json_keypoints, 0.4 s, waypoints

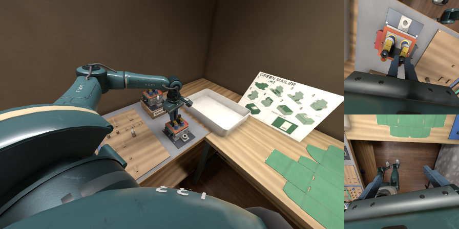R 367 -310 493, 0 0 -100, 0 -100 0, 110. L 471 336 132, 0 0 -100, -99 11 0, 16. Base. Head 38 42. Camera 95 52 582, 58 46 -67, 62 -79 0
{"right": {"points": [367.1, -309.6, 613.3, 367.3, -244.7, 493.3, 367.1, -374.7, 493.4]}, "left": {"points": [471.1, 335.3, 251.8, 453.2, 337.5, 131.8, 489.2, 333.6, 131.8]}, "base": [0.0, 0.0, 0.000], "head": [0.664, 0.734]}

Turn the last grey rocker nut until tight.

{"right": {"points": [367.3, -310.0, 613.0, 367.5, -245.1, 492.9, 367.2, -375.1, 493.0]}, "left": {"points": [471.1, 336.0, 251.9, 464.2, 348.4, 131.8, 478.0, 322.7, 131.9]}, "base": [-0.1, 0.0, 0.000], "head": [0.662, 0.733]}
